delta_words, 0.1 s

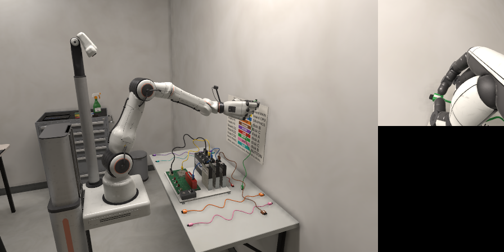R 384 271 1336, 85 -1 52, 52 4 -85, 0, tips 24 50 155, 27 79 158, 9 64 89, -15 61 79, -31 60 72. Base. Camera 814, 0 29 96, 100 1 0

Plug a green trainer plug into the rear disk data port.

R right 3 near 5 tipaway 0t502512494i501490495m500500499r500500500l500500499 B500500500
